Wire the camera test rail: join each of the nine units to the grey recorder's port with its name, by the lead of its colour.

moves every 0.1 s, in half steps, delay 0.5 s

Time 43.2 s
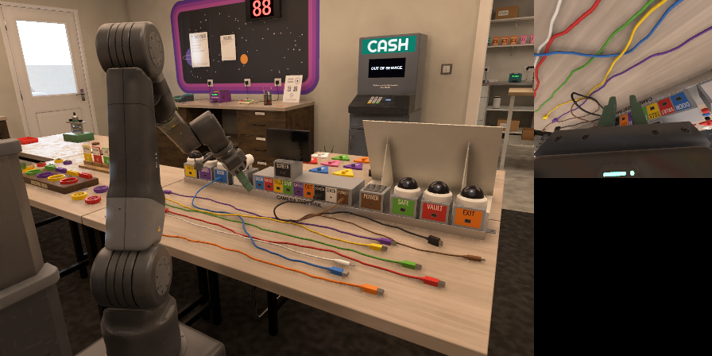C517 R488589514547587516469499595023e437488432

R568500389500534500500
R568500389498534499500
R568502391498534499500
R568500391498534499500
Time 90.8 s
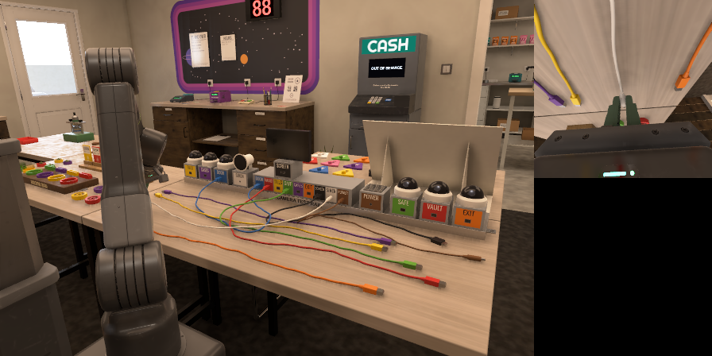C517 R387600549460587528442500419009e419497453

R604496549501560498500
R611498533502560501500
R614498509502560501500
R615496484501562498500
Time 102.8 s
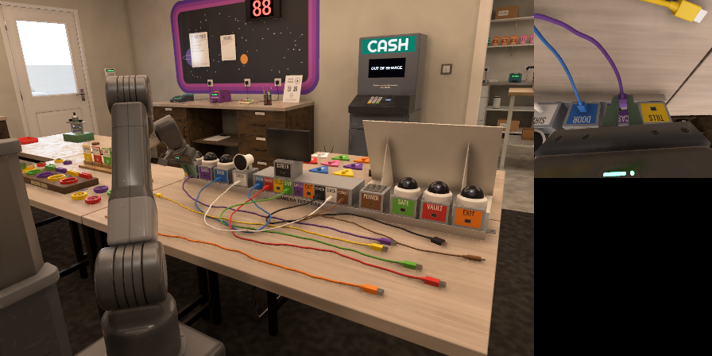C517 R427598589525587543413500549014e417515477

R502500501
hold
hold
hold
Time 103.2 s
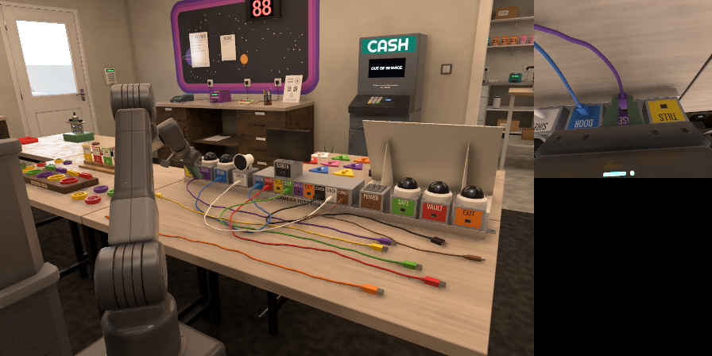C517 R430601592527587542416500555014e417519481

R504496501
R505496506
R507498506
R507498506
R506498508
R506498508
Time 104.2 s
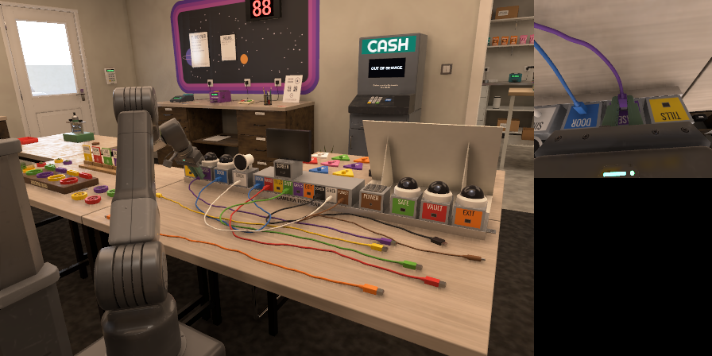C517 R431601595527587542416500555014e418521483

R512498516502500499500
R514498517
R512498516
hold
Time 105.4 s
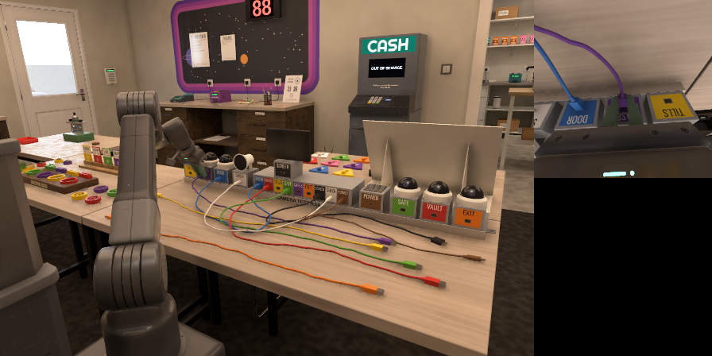C517 R433601597527587541417500555014e418523485

R501498496500500500509
hold
hold
hold
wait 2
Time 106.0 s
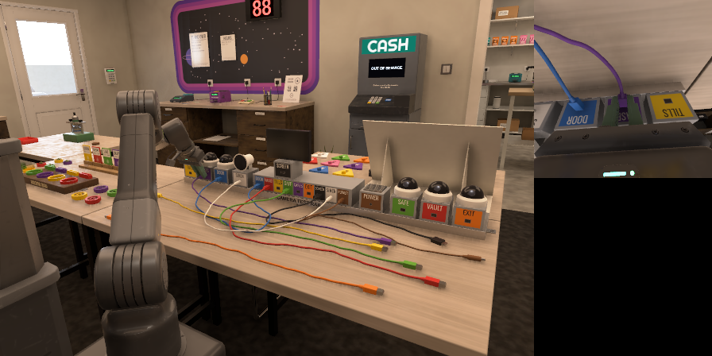C517 R433601597527587542416500555014e418522485

hold
R497486491
R495470482
R501450461500502500500
R517442441500506500500
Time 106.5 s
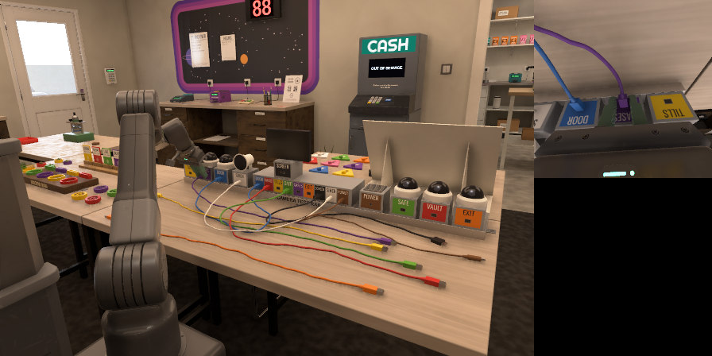C517 R433601597527587542416500555023e418522485

R548450422500516500500
R578470410500524500500
R597486410500528500500
R603494412500530500500
R605500412498532499500
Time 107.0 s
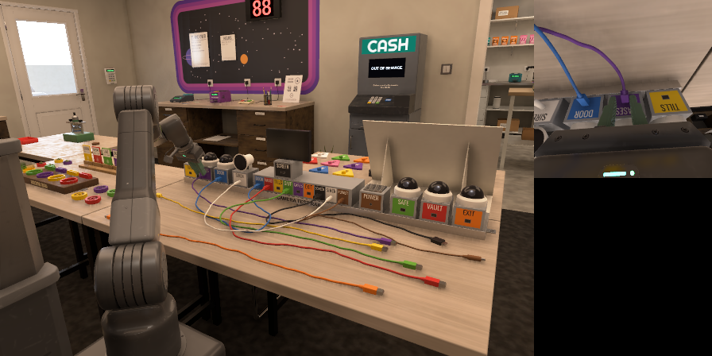C517 R433594592528587541417500556023e419514477

R603500412498532499500
R603500412500530500500
R603500412500530500500
R604498410500532500500
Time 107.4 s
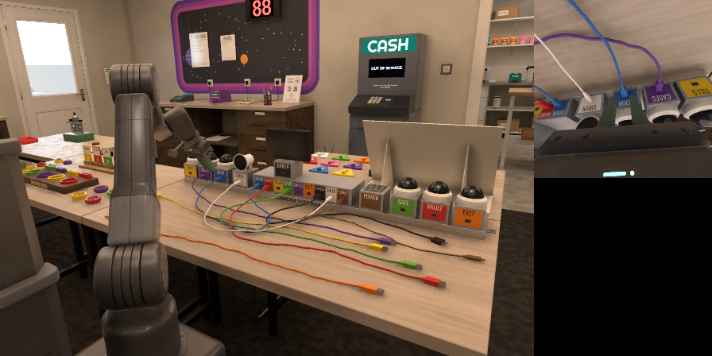C517 R450589573534587536428500569023e427504465

R603498412500532500500
R603498412498532499500
R603500412498532499500
R601500411501532498500
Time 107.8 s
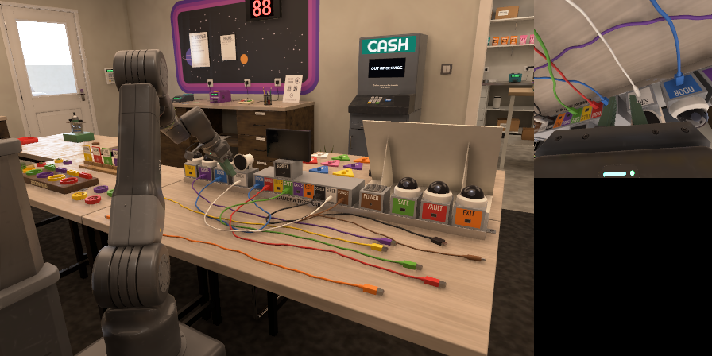C517 R472589555542587528445500584023e434498456

R601500411501530498500
R601498411498530499500
R601498411498532499500
R601498413501532498500
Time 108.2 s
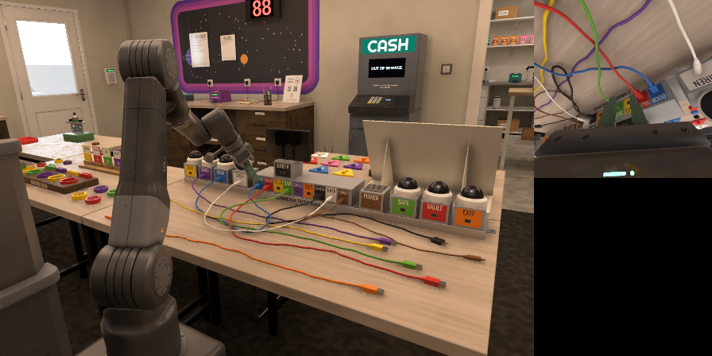C517 R494589536547587517466500594023e442495449

R601500413501532498500
R601500413498530499500
R599500412498530499500
R599498412500532500500
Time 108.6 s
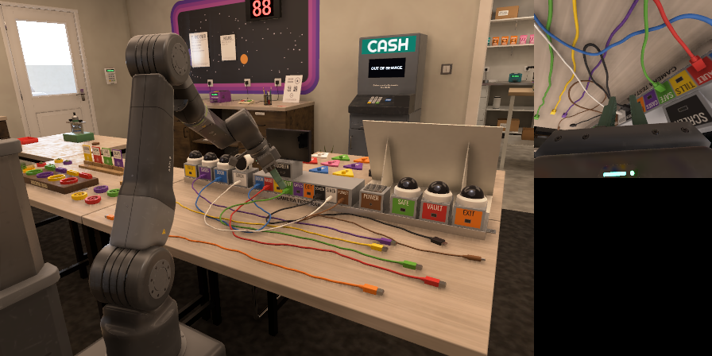C517 R516589517549587506488500599023e449493444

R599498412501532498500
R601500413499530498500
R599502412498530499500
R593516417500532500500
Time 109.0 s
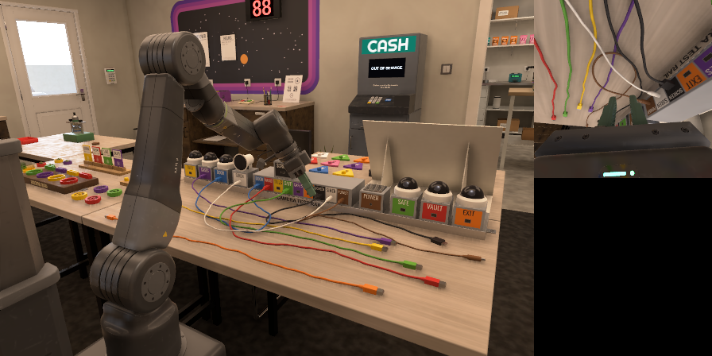C517 R537590499549587494511500599023e457494442

R583532424501530498500
R558552446499524498500
R532560470498518499500
R512550489500512500500
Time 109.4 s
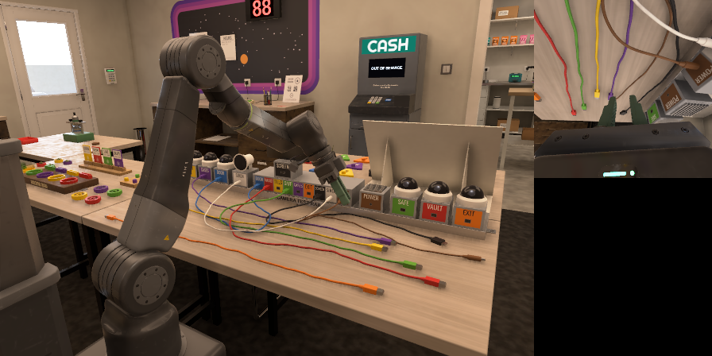C517 R559590480547587483534500594023e469497440

R501532496
hold
R498504499
hold
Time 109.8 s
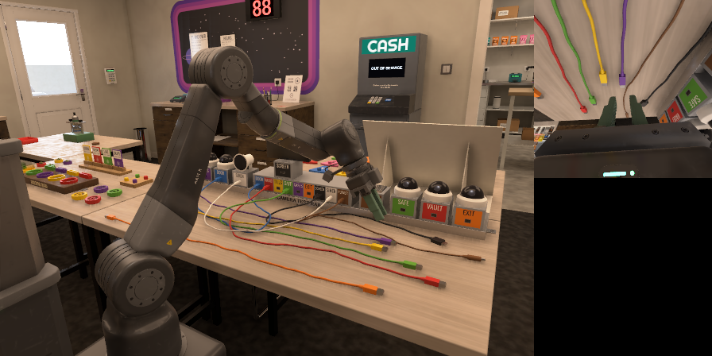C517 R574598466542587474552501585023e481503443

hold
hold
hold
R496498501
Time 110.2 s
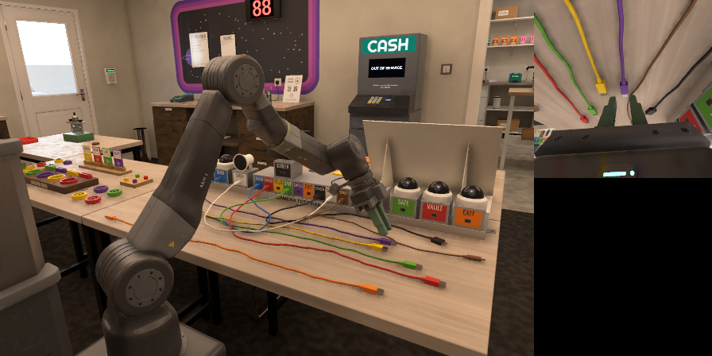C517 R575604465541587472555500583023e483505444

hold
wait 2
R499508502
R499520502
R499524502
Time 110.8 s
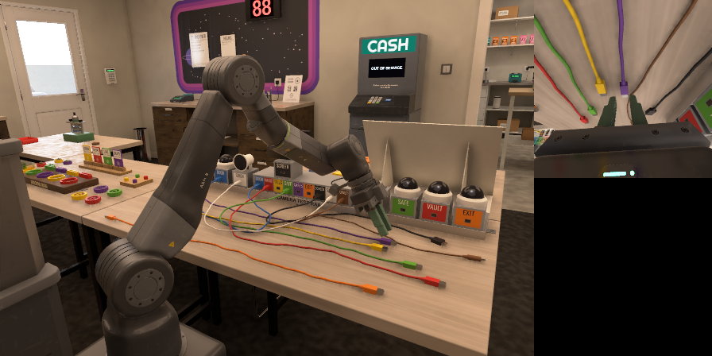C517 R575605465541587472555500583023e483505444

R499522502
R498516499
R498512499
hold
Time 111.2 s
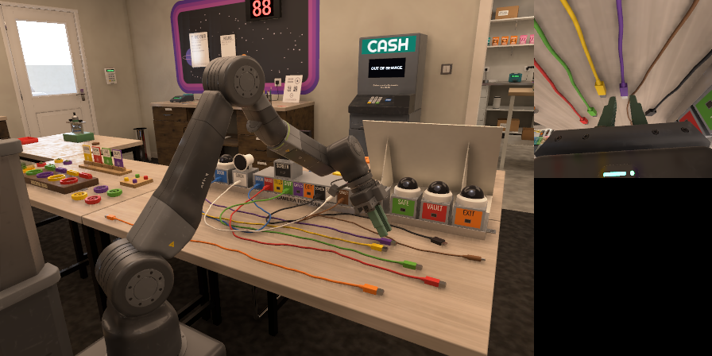C517 R575607466541587472555500583023e484506445

hold
R498498499500500500477
hold
hold
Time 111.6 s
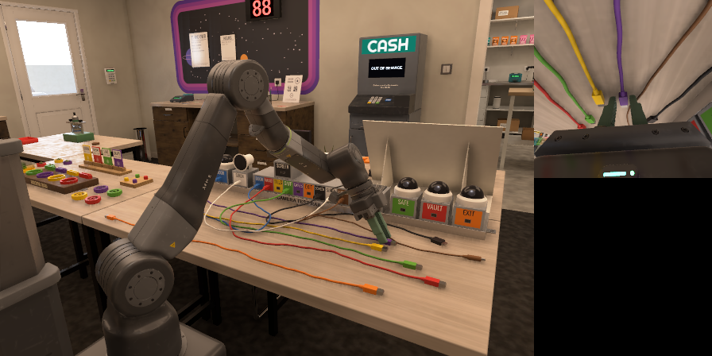C517 R575611466541587472555500583023e485507446

hold
hold
hold
R498486499
R498472501
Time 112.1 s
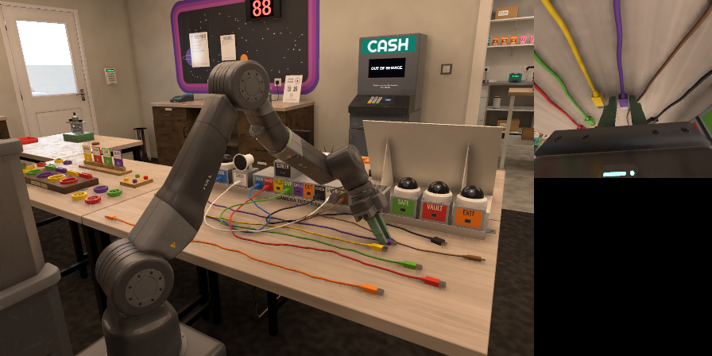C517 R575611466541587472555500583014e486508446

R494448507500496500500
R489432517500488500500
R474430545500472500500
R459446569500456500500
R444470586500446500500
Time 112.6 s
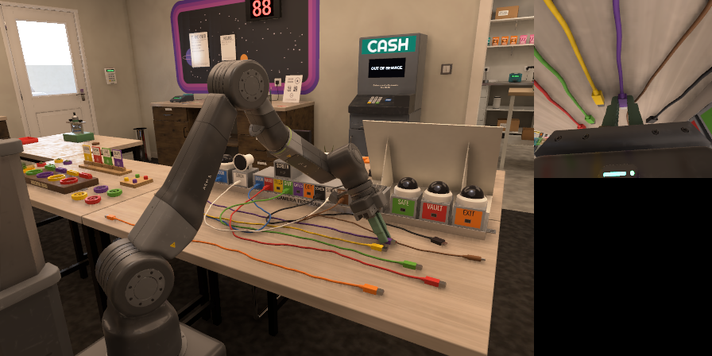C517 R575609466541587472555500583014e485507445

R431488586500444500500
R421494583500442500500
R414496579500440500500
R412498574502440501500
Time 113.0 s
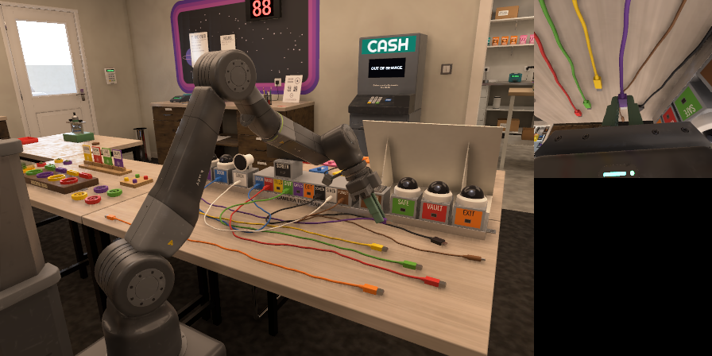C517 R571596475546587481538501593014e476501443

R408498571502442501500
R407498569502442501500
R405498568500442500500
R406498566500440500500
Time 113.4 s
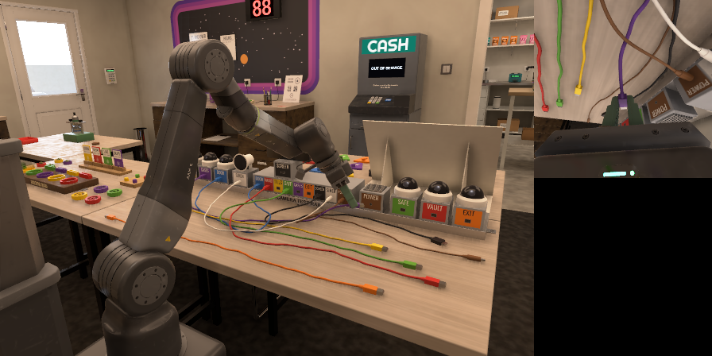C517 R555594493550587501496501600014e465496442

R405500568499442502500
R419508576501444502500
R439518580502450501500
R470526573500464500500
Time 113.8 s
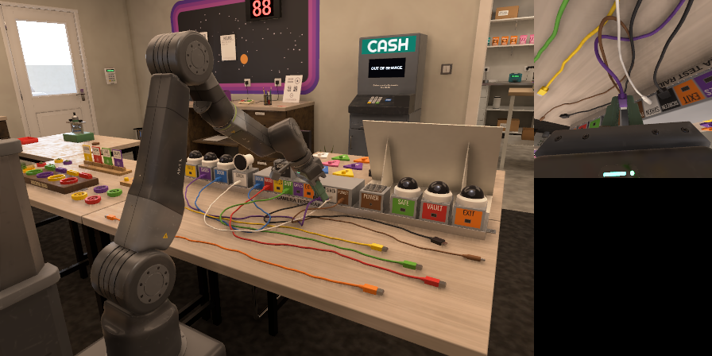C517 R535594508545586522454501589014e456493439

R495528559500478500500
R509524540
R510514522502496501500
R507504506
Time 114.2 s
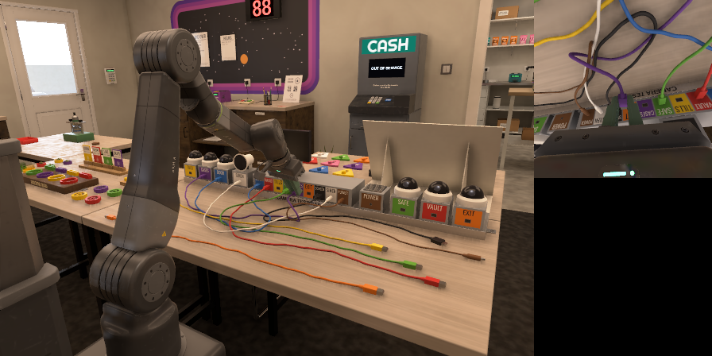C517 R518596525532586539422501563014e452493442

R502498501500500500500
hold
hold
R499500498
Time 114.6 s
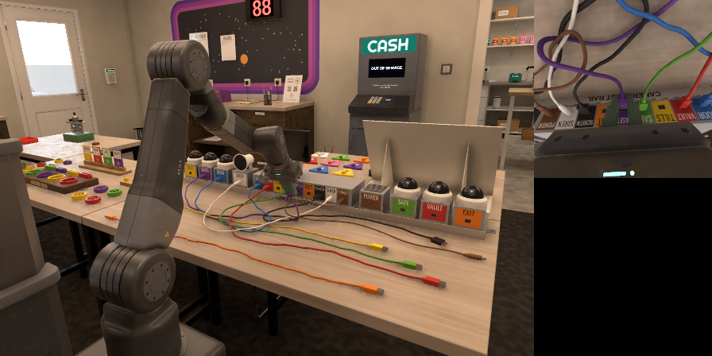C517 R519601534528587542416501555014e456497450

hold
hold
hold
hold
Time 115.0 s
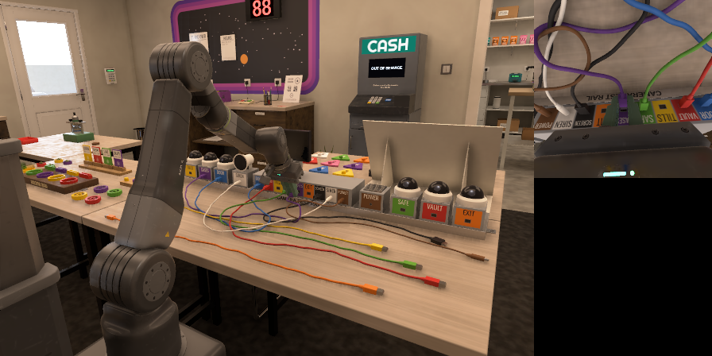C517 R519601535528587542416501555014e456497450

hold
hold
R503498503
R507498506
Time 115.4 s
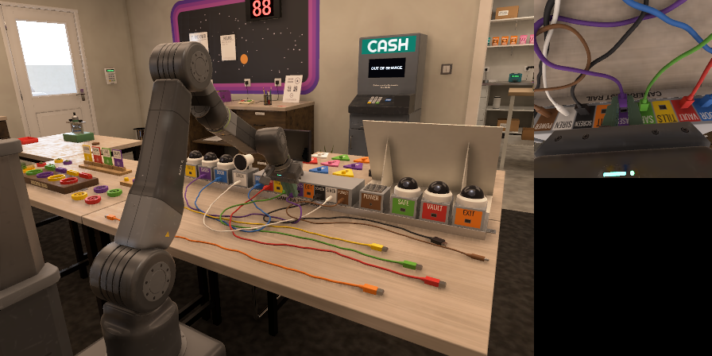C517 R519601534528587542416501555014e456497450

R506498508
R504498507
R504498507
R506498508
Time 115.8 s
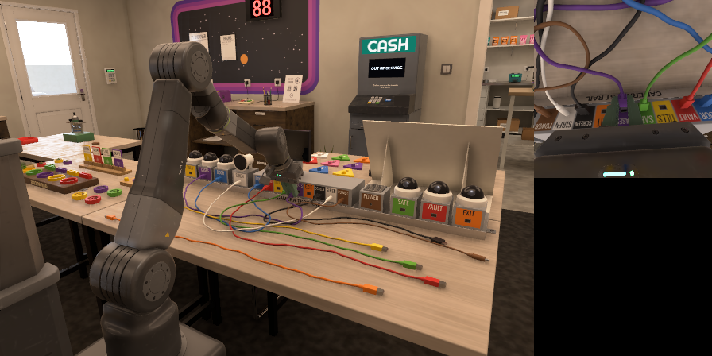C517 R519601535528587542416501555014e456498450

R507498510
R507498512
R507498510
R509498513
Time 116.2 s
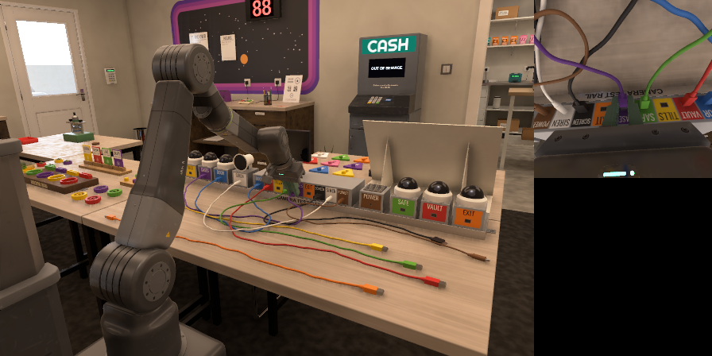C517 R521601537528587541416501555014e457499452

R510498515
R509498513
R509498513
R507498512
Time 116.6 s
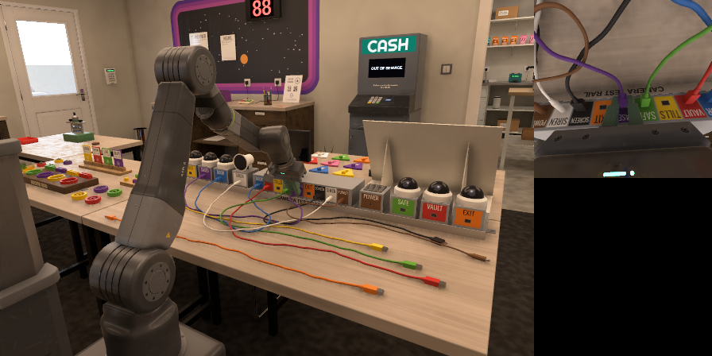C517 R522601538527587541416501555014e458500453

R504498507
R501498502
R500498500
R499498498
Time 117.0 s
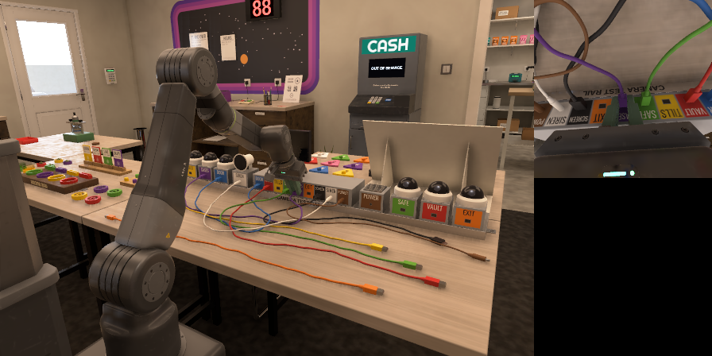C517 R522601539527587540416501555014e458500454

hold
R499498498
hold
hold
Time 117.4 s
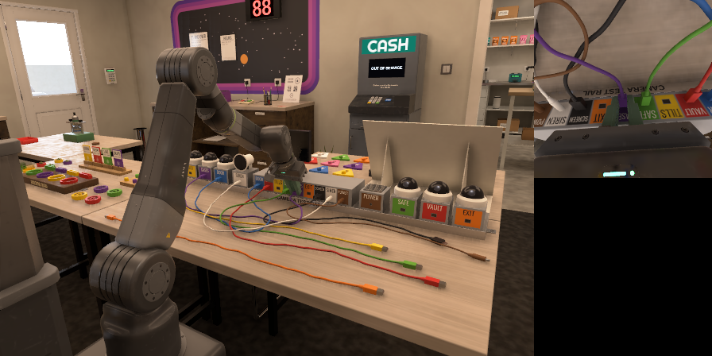C517 R522601539527587541416501555014e458500454

hold
hold
R499498496
hold
hold
R497498495500502500510
R497498495500502500509
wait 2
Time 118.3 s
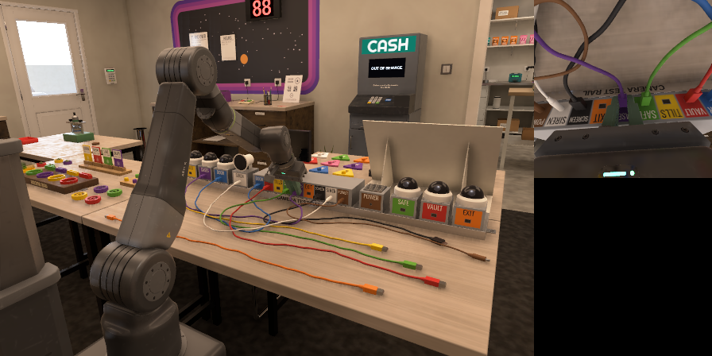C517 R522601539528586542416501554014e458500453

hold
R501498498
hold
hold
hold
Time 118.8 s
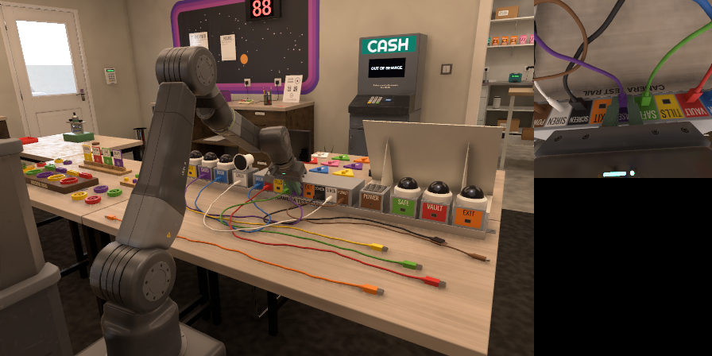C517 R522601538528586542417501555023e458499453

hold
hold
R500500500
hold
R500498500
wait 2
R496488493
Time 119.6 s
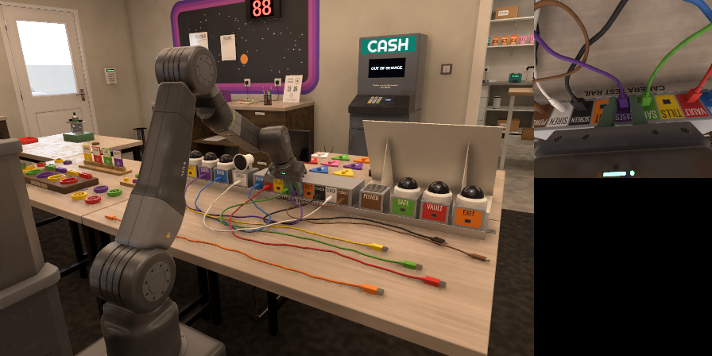C517 R522601538528587541417501555023e458499453

R494476486
R493460467500502500500
R501448448500508500500
R520452427500524500500
R541464410500538500500
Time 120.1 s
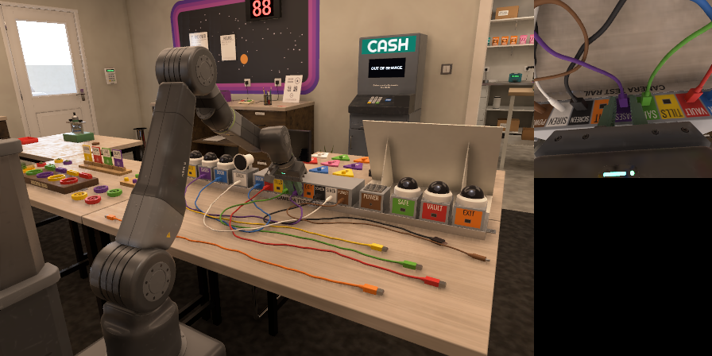C517 R522600538528587541417501555023e457499453

R556482402500550500500
R564494402500556500500
R566500403500560500500
R566502403500560500500
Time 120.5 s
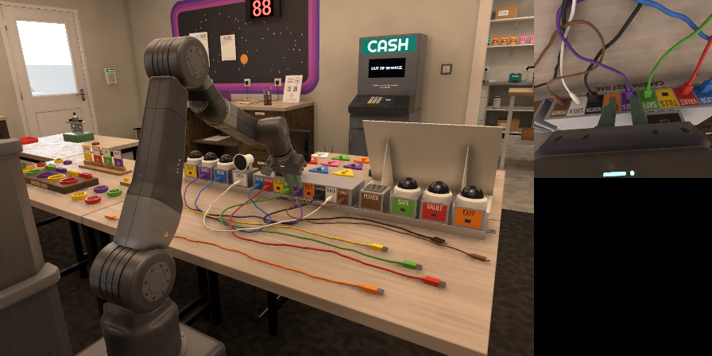C517 R523591528531586539421501562023e454494443

R567502401500560500500
R565500400498558499500
R564500402498558499500
R562502402498560499500
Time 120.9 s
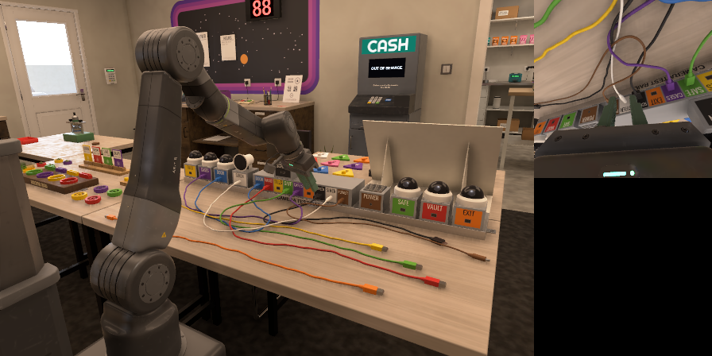C517 R536589507544587524451500587023e455492436

R562504402500560500500
R562506403501558498500
R556524410498558499500
R546540422498556499500
